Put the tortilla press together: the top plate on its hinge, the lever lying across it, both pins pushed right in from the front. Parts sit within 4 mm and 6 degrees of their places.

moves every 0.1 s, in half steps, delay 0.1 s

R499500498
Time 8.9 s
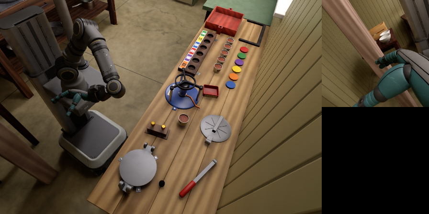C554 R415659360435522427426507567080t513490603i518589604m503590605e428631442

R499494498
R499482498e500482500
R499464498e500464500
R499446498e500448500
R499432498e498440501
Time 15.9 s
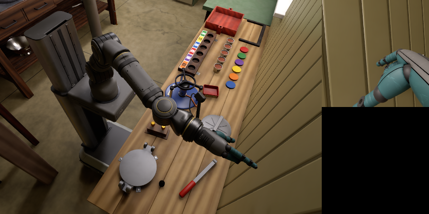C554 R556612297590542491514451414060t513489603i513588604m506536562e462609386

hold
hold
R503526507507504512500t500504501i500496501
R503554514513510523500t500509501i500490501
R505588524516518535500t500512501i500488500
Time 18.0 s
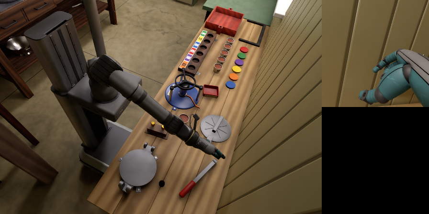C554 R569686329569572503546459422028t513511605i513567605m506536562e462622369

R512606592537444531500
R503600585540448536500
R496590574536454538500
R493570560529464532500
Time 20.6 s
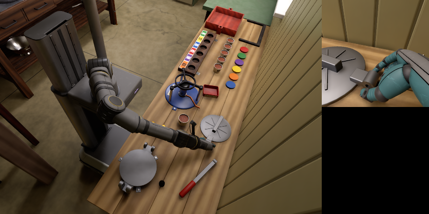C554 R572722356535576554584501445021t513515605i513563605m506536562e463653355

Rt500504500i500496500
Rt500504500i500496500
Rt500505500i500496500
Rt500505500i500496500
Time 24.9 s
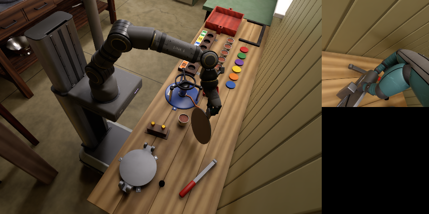C554 R559664363500600500528500404009t514524605i513554605m506538553e472607402

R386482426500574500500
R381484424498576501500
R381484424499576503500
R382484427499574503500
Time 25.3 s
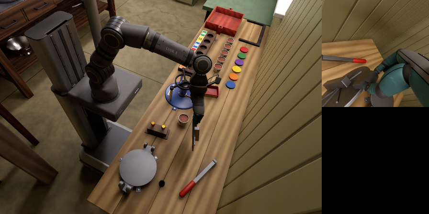C554 R542663352501600501489501401009t515525604i513554605m506538553e468605402

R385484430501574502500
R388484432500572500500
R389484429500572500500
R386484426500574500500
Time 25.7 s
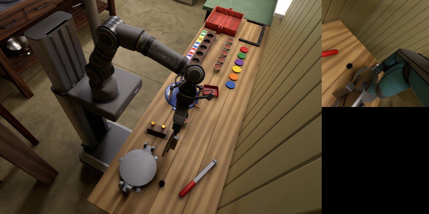C554 R522662340500600501447501415008t514525604i513554605m506538553e465604400

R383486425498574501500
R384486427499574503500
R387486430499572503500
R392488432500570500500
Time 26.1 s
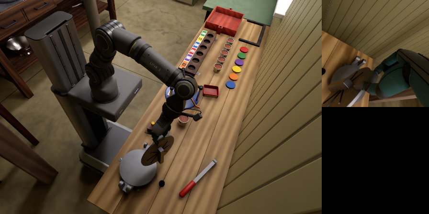C554 R504662328500600500418500443009t514524605i513554605m506538553e465606395

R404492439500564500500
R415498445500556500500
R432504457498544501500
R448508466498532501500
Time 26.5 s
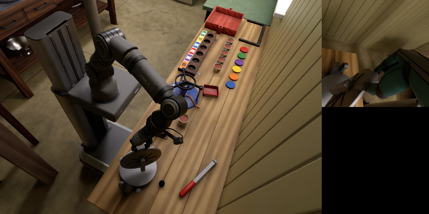C554 R491662319500600501405500470008t514525604i513554605m506538553e466608390

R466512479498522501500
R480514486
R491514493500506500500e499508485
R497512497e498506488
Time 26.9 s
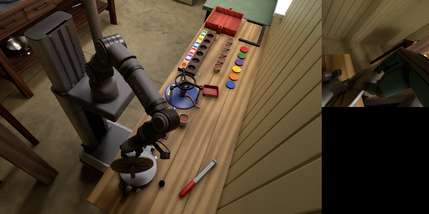C554 R484666315500600500401500485009t515525604i513554605m506538553e466611386

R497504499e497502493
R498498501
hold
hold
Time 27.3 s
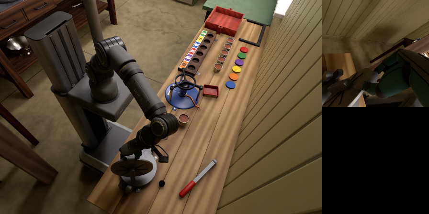C554 R484669314500600500401500486009t515525604i513554605m506538553e466611385

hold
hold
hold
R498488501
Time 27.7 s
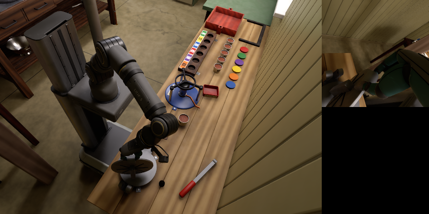C554 R484669314500600500401500486009t515525604i513554605m506538553e466611385

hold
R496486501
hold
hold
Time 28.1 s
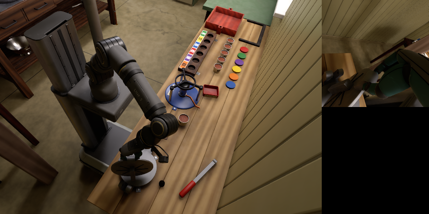C554 R484669314500600500401500486009t515525604i513554605m506538553e466611385

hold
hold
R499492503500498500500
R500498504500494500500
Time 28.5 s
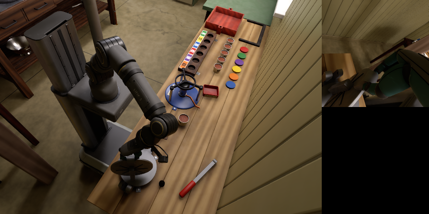C554 R484669314500600500401500486009t515525604i513554605m506538553e466611385

R498502518500492500500
R495506536503492501500
R492506563509498501500
R492508585518506502500
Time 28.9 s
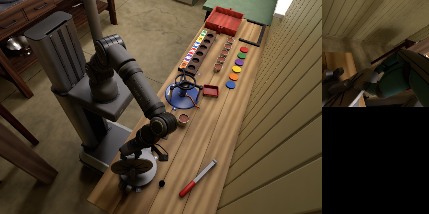C554 R484670316500600501402500482009t515525604i513554605m506538553e465610387

R499516599527516503500
R507532602534524504500
R519544600538532505500
R528558594541536501500
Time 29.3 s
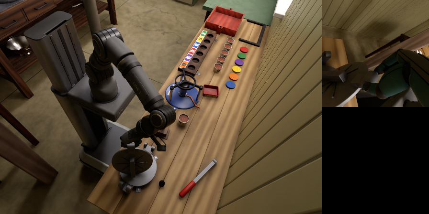C554 R483673330499599511401500488008t514525604i513554605m506538553e463607391

R537568584540538499500
R543574573540538498500
R550578564537538496500
R554580556533540496500
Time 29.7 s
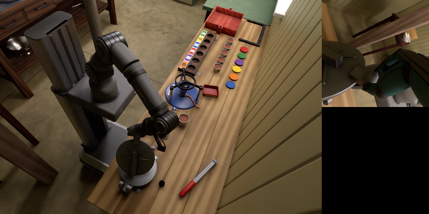C554 R488682344503595531400500507008t515525604i513553605m506538553e467610388

R558584546524540495500
R559588535518538495500
R555582526509534496500e528548461
R545574517506528498500
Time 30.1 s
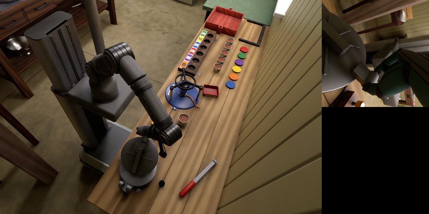C554 R497695353512590543404500527008t514525604i513553605m506538553e473617382

R532558511504520499500
R519540505
R510524503
hold
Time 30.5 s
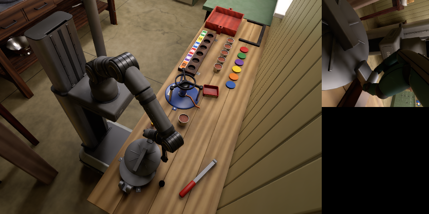C554 R504705355518588543408500539008t514525604i513553605m506538553e476623378

R500502500500502500500
hold
hold
hold
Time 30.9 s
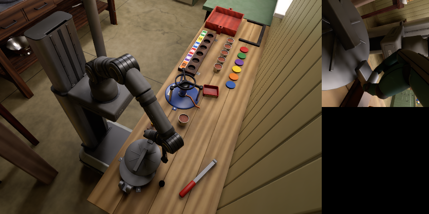C554 R504707355518589543408500540008t514524604i513553604m506538553e476623377

R501504502t502523492i503481493
Rt501508498i501493498
Rt500499500i500501500
Rt500499500
Rt500498500i500501500
Rt500498500i500502500
Rt500493499i500506500m500500501
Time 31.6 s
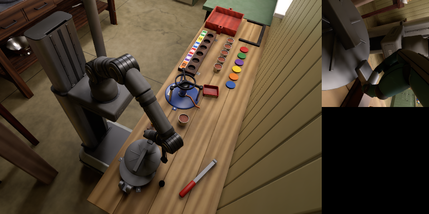C554 R504707355519589543408500540013t514521605i513556605m506538553e476623377

Rt499493499i500508500m500499505
Rt499495500i500507501m500500505
Rt499499500i500502500m500500505
R499498498i500499500m499500505
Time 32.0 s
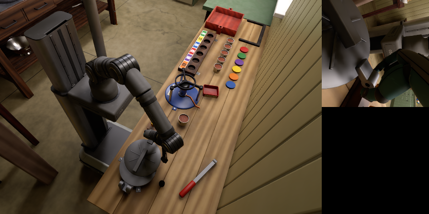C554 R504707356519588543408500540023t513515604i513564605m506537558e476624377

R498496494500506500500
R493496488500510500500t500501500
R486496475500510500500
R483500466
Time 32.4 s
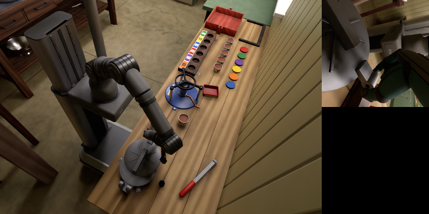C554 R504707355520588542410500543021t513516604i513563605m505537562e476623377

R485504467
R489508476
R493508488
hold
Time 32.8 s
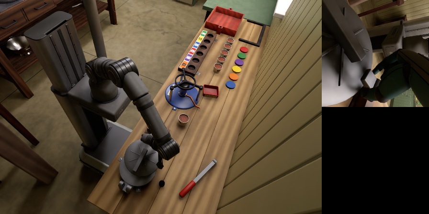C554 R501707350521588542410500544021t513516604i513563605m505537562e475625375

hold
R499500498
Rt500505500i501495500
Rt500509499i501491499m500500497
hold
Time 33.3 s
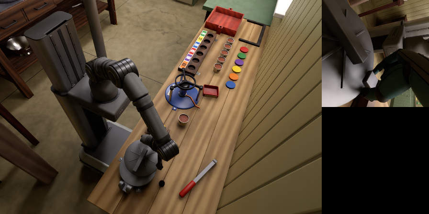C554 R501708350521588542410500544018t512518604i513561605m505537562e475626374

Rt501505499i500494499
Rt501510498i501490498m500500497
Rt502517495i502482495
Rt503525491i504476490m500500497
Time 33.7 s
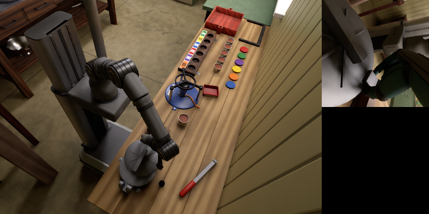C554 R501708350521588542410500544012t512522604i513557605m505537557e475626374

Rt504527489i505474489
Rt504528488i505473488m500500498
Rt504531487i505471487m500500498
hold
Rt504530487m500501498
R499498498500502500500
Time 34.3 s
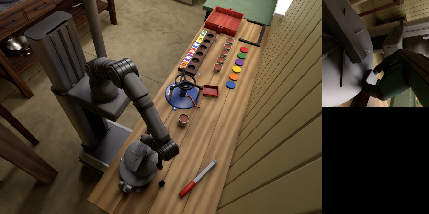C554 R501708350521588542411500545010t513524604i514556605m505537554e475626374

R499494496
R496492489500506500500
R492490479499508498500
R486492469
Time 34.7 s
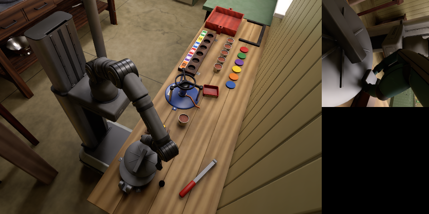C554 R501708349521588542411499546011t513524604i514556605m505538552e475626374

R480494458
R476496455500502500500
R476498455
R482498464
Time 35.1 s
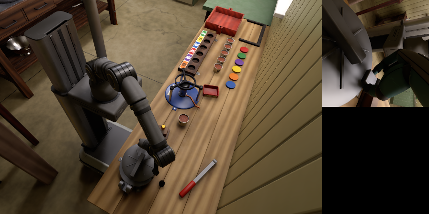C554 R499708344523588541412500548011t513524604i514556605m505538552e474627372

R486496475
hold
hold
hold
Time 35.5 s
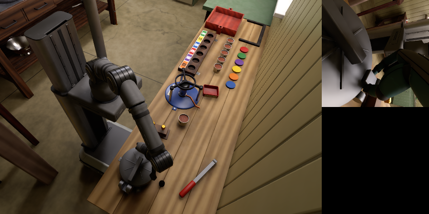C554 R497708341523588541413500548011t513524604i515556605m505538552e474630370

hold
R502496495
R506500493497498499500
R504502494
R503502497
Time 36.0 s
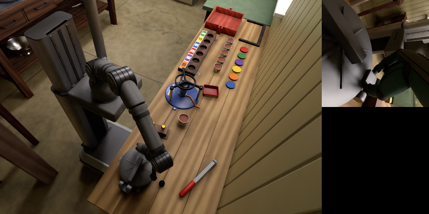C554 R497709340523588541412500548011t513523604i515556605m505538552e474630370

R498500501
R496500501
R494498502
R494498502t503524491i502477491
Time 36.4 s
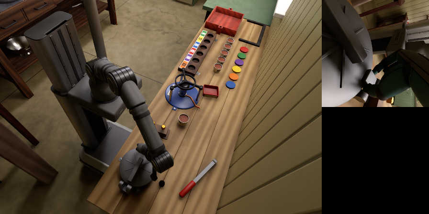C554 R497709340523589541412500548011t513523604i515556605m505538552e474630370

R496500501t502517495i500484495
R498504501t502514496i500487496
R501506502t502516495i500485495
R503512501t501515496i501487496
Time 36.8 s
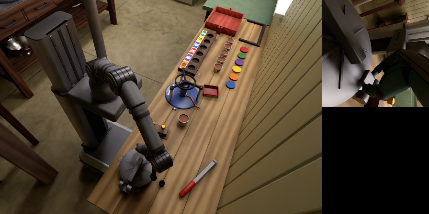C554 R497710340523589541412501548004t514528603i514551604m505538552e474630370

R503522501t499508498i501493498
R503526501t497491504i498509504m500499510
Rt498495503i499505503
R501516502t499494503
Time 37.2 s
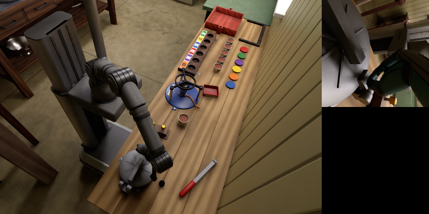C554 R497712340523589541412501548000t513534602i514545603m505536557e475631369

Rt502507498i501496499m500500501
Rt504519491i503485493m500500497
Rt505527485i505478487
Rt504523487i504480488m500500497
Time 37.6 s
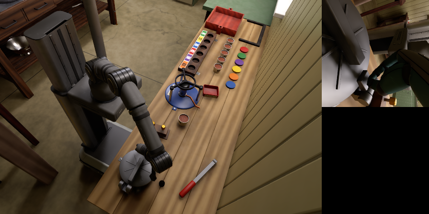C554 R496712341523589541412501548000t512536602i515542602m505537560e475631369

Rt505522488i504481489
Rt506512494i502490495m500500499
Rt506492502i499508502m500500502
Rt504475506i497525507m500499503
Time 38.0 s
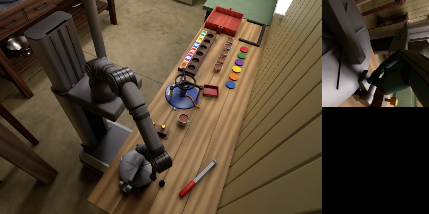C554 R497713341523589541412501548000t508543598i516535598m505537558e475632369

Rt504474507i497528508m500499503
Rt505479505i496532508m500500502
Rt504488502i496532506
Rt502496500i497534504m500501501
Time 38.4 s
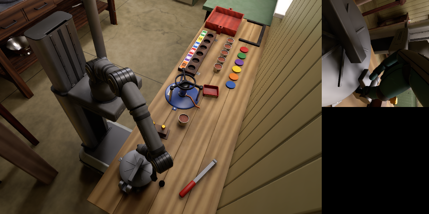C554 R497712340523589540412501548009t512519605i514546601m505536561e475631369

Ri498533503
R500516504i499529501
R501500502i501495500
R500480500i501484500
